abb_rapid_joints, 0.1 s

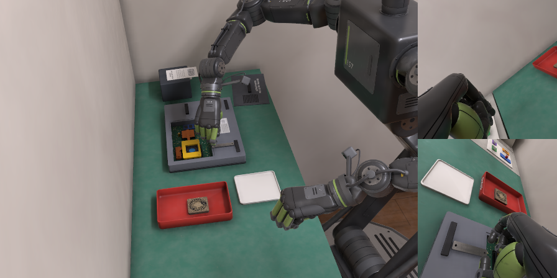R joints 75 54 -94 101 93 -40 -25, 468 -159 851, 1 2 -100, 42 91 2, 12, tips 18 28 106, 18 66 107, 6 43 73, -10 40 66, -22 39 59. L joints 35 97 -53 127 33 -18 58, 447 341 977, 40 -12 -91, -88 25 -42, 0, tips 22 -44 81, 17 -48 125, 6 -44 74, -10 -40 66, -22 -39 60. Torso joints 417. Base. Camera 727 1036 1769, -16 -79 -60, -96 25 -8
T_ROB_R: MoveAbsJ [74.8,54.2,-94.2,101.4,93.2,-39.7,-24.8], vmax, fine, tool0;
T_ROB_R: g_MoveTo 12.1;
T_ROB_R: Set_thumb [17.6,27.7,105.7];
T_ROB_R: Set_index [17.6,66.1,107.1];
T_ROB_R: Set_middle [6.1,43.4,73.5];
T_ROB_R: Set_ring [-9.8,39.9,65.7];
T_ROB_R: Set_little [-21.5,39.2,59.3];
T_ROB_L: MoveAbsJ [34.9,97.5,-52.8,126.6,33.0,-18.1,58.3], vmax, fine, tool0;
T_ROB_L: g_MoveTo 0.0;
T_ROB_L: Set_thumb [21.5,-44.2,80.7];
T_ROB_L: Set_index [17.5,-47.7,124.5];
T_ROB_L: Set_middle [5.8,-43.7,74.1];
T_ROB_L: Set_ring [-9.9,-40.0,66.2];
T_ROB_L: Set_little [-22.4,-39.0,59.7];
Set_torso [416.6];
Set_base [0.0,0.0,0.0];

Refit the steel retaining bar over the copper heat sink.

T_ROB_R: MoveAbsJ [73.9,53.5,-92.8,99.8,100.6,-43.0,-38.6], vmax, fine, tool0;
T_ROB_R: g_MoveTo 12.8;
T_ROB_R: Set_thumb [17.9,27.7,105.8];
T_ROB_R: Set_index [17.6,66.8,107.3];
T_ROB_R: Set_middle [6.0,43.5,73.9];
T_ROB_R: Set_ring [-9.9,40.0,66.0];
T_ROB_R: Set_little [-21.2,39.2,58.8];
T_ROB_L: Set_thumb [21.9,-45.1,80.3];
T_ROB_L: Set_index [17.5,-47.5,124.7];
T_ROB_L: Set_middle [5.8,-43.7,74.0];
T_ROB_L: Set_ring [-9.7,-40.2,66.5];
T_ROB_L: Set_little [-22.1,-38.5,60.2];
Set_base [-0.1,-0.1,0.0];
